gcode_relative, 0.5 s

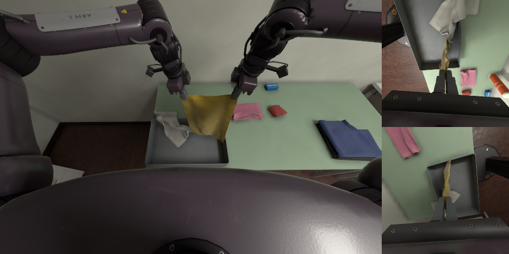R 467 -174 463, 5 10 -99, -99 16 -4, 4. L 495 23 428, 0 -25 -97, 99 -16 4, 3. Base. Head 0 62. Camera 121 -2 851, 47 0 -89, 0 -100 0

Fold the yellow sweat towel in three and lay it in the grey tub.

T1 G91 G1 X8.6 Y40.7 Z1.0 A-0.1 B0.1 C2.4 S6.1
T2 G91 G1 X2.3 Y40.7 Z5.2 A-0.1 B-0.1 C2.0 S0.0
